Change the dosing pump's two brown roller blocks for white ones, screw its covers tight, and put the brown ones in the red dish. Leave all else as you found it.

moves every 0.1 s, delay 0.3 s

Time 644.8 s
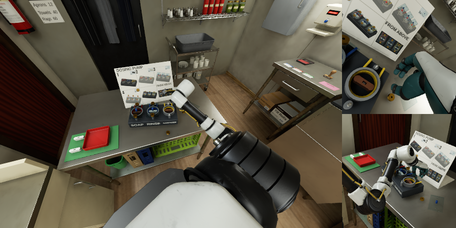C551 R506638389499600508485492599022t515529624i524566626m506565625r490540566l479539559e560618303 E460550

R489508492500501500500
R495507496
hold
R499500499
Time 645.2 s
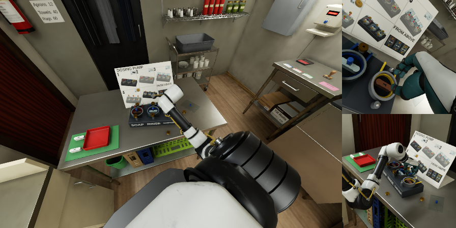C551 R496640383500600509491491599022t515529624i524566626m506565625r490540566l479539559e541628296 E460550

hold
hold
R499505499
R500516500
R500523500
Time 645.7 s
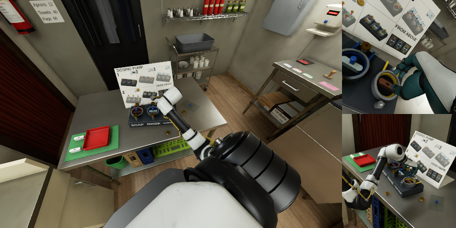C551 R495641383499600509491491599022t515529624i524566626m506565625r490540566l479539559e539629294 E460550

R500523499
R499518499
R499513499
R499507499
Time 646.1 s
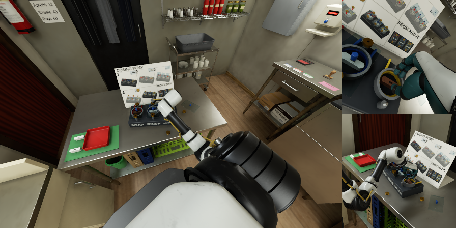C551 R495647383499600508491492599022t515529624i524566626m506565625r490540566l479539559e539630292 E460550

R500503499
hold
Rm500501501
Ri500498500
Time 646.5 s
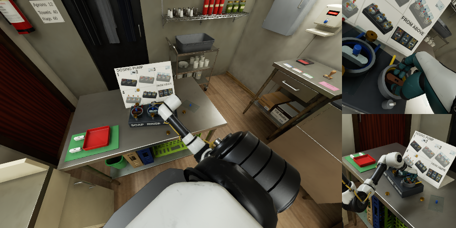C551 R495653383499600509491491599021t515529624i524566626m506565625r490540566l479539559e539631290 E460550

Rt500504500i500494500m500497501
Rm500496500
Rt500504500i500494500m500495500
Rt500504500m500496500
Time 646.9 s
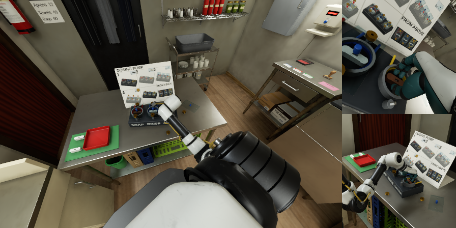C551 R495653384499600510491490599021t515529624i524565626m506565625r490540566l479539559e539631290 E460550

Rt500505499i499497499m500499500r500500499
Rt501513496i499494498m500496498r500500497l500500498
Rt502520493i498490496m500492496
Rt502520493m499491496r500500497l501500497
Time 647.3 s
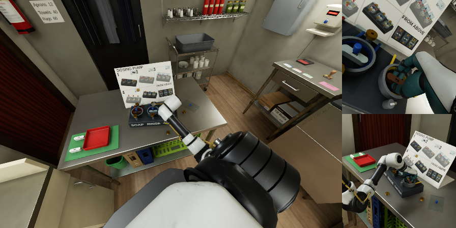C551 R495654383499600509491491599013t515532625i524559626m506560626r490540566l479539559e539631290 E460550

R499494499t502520493i498488496m499490496r500500497
R499488499l501501497
R499480499r500500497
R499474499r500500497l500500498
R499472499l500500498
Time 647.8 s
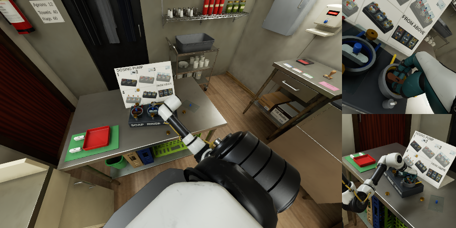C551 R495654383499600508491492599011t515534624i524559626m506560625r490540563l479539556e539631290 E460550

R499474499t502521492r500501497l500500498
R500479499
R499483499
R499488499r500501499l500501499
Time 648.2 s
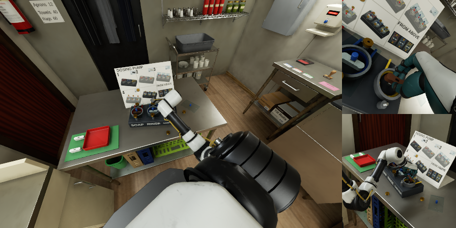C551 R495645383499600509491491599011t515533624i524559626m506559625r490540559l479540554e539630293 E460550

hold
hold
Rr500501499l500501499
B500500502
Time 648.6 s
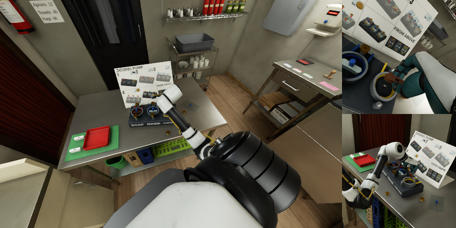C551 R495638383499600509491491599010t515534624i524559626m506559625r490541557l479540552e539629296 E460550

B499499509
B499497517
B498495526
B498494535
R500499500 B497492544
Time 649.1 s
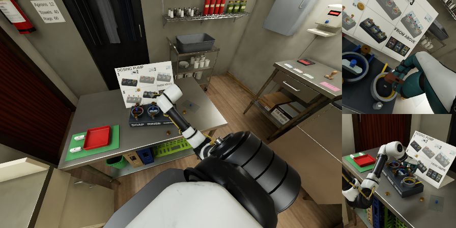C551 R495638383499600509491491599010t515534624i524559626m506559625r490542556l478542551e539629296 E460550

B497491551
B496490558
B496489564
B495488570
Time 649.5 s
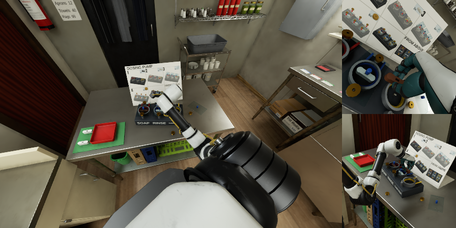C551 R495638383499600509491491599010t515534624i524559626m506559625r490542556l478542551e539628296 E460550

B495487575
B495486580
B495485582
B495485584
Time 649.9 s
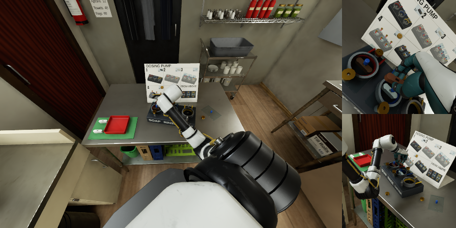C551 R495638383499600509491491599010t515534624i524559626m506559625r490542556l478542551e537628298 E460550

B495485585
B495485586
B495485585
B495486582
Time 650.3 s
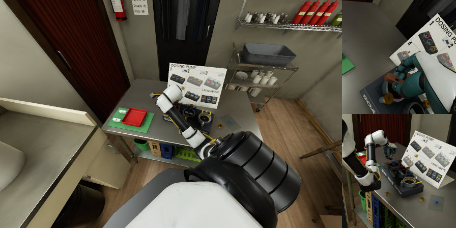C551 R495638383499600509491491599010t515534624i524559626m506559625r490542556l478542551e538628296 E460550

B495486581
B495486578
B495487573
B496488567
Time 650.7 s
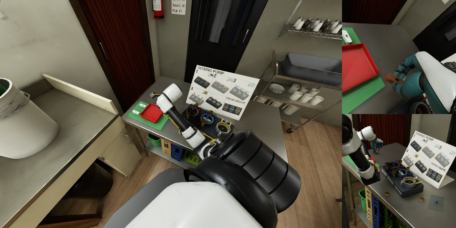C551 R495638383499600509491491599010t515534624i524559626m506559625r490542556l478542551e538628296 E460550

B496490561
B497491553
B497492547
B497493539
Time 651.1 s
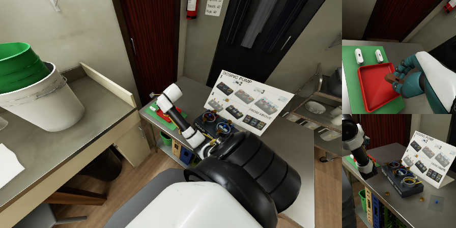C551 R495638383499600509491491599010t515534624i524559626m506559625r490542556l478542551e538628296 E460550

B498495530
B499496521
B499498512
hold
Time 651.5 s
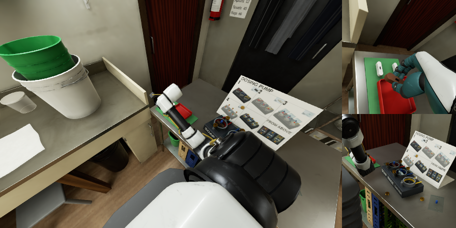C551 R495638383499600509491491599010t515534624i524559626m506559625r490542556l478542551e538629296 E460550

hold
hold
hold
hold
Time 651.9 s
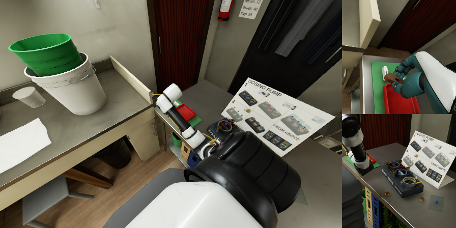C551 R495638383499600509491491599010t515534624i524559626m506559625r490542556l478542551e538629296 E460550

R508505500500512500500
R517513501500525500500t503520492m500490495r499501499
R524519501500536500500
R528522502500542499500
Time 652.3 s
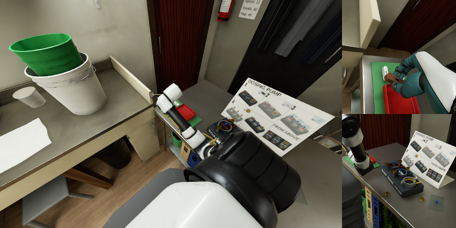C551 R495638383499600509491491599010t515534624i524559626m506559625r490542556l478542551e539628296 E460550

R527521502500541499500
R524518502500537499500
R520515501500531499500
R515511501501524500500
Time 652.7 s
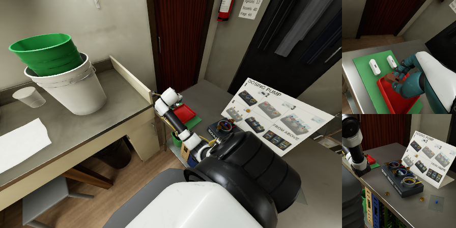C551 R504645384503600508536492593010t515533624i524559626m507559625r490543556l478542551e533630294 E460550

R511508500500518500500
R509505500500513499500
R505502499500507499500
hold
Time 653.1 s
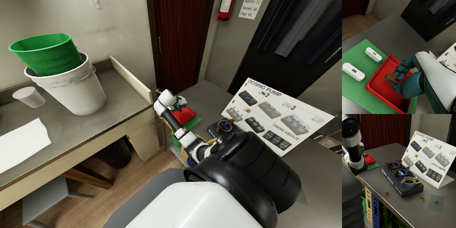C551 R514653385506600506575492566010t515533624i524559626m507559625r490543556l478542551e529628297 E460550

hold
R497508500
R494519501
R495522501
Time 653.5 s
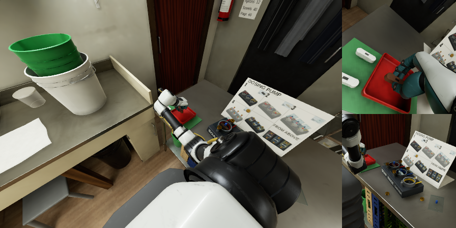C551 R515655385507600505580491559010t515533624i524559626m507559625r490543556l478542551e528628298 E460550

R498517500
R500512499
R500509498
hold
